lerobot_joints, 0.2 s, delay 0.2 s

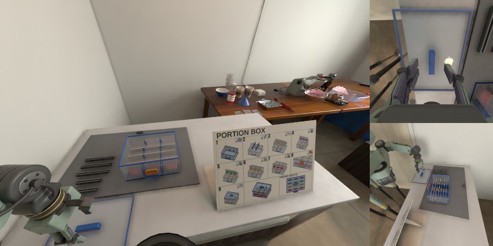R joints -116 107 79 135 -110 -86 -98, 456 230 66, -1 -1 -100, 98 -20 0, 60. Torso joints 618. Base. Camera 238 -29 542, 75 -27 -60, -34 -94 0
{"j1.pos": -115.8, "j2.pos": 106.9, "j3.pos": 78.9, "j4.pos": 135.0, "j5.pos": -110.1, "j6.pos": -85.9, "j7.pos": -98.3, "grip.pos": 50, "t1.pos": 617.7, "forward.pos": 0.0, "left.pos": 0.0, "turn_left.pos": 0.0}

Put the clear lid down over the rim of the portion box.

{"j1.pos": -115.7, "j2.pos": 106.7, "j3.pos": 79.6, "j4.pos": 135.4, "j5.pos": -109.1, "j6.pos": -85.4, "j7.pos": -98.8, "grip.pos": 28, "t1.pos": 617.6, "forward.pos": 0.0, "left.pos": 0.1, "turn_left.pos": 0.0}
